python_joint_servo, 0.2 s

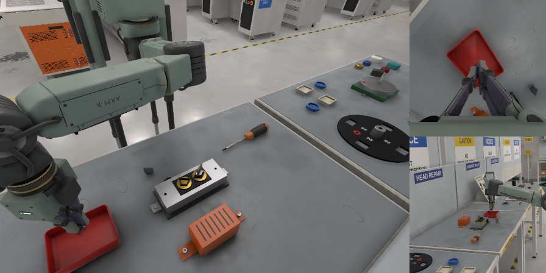R joints -2 104 88 76 77 95 52, 703 -358 81, 0 1 -100, -80 60 0, 3. Torso joints 604. Base. Camera 1000 -266 499, -60 44 -67, 56 83 4
arm.servo_j([-0.035, 1.807, 1.537, 1.329, 1.349, 1.665, 0.907])
arm.gripper.move(0.003)
torso.move(0.604)
base.move(0.000, 0.000, 0.000)

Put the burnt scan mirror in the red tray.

arm.servo_j([-0.038, 1.790, 1.549, 1.340, 1.361, 1.648, 0.903])
arm.gripper.move(0.000)
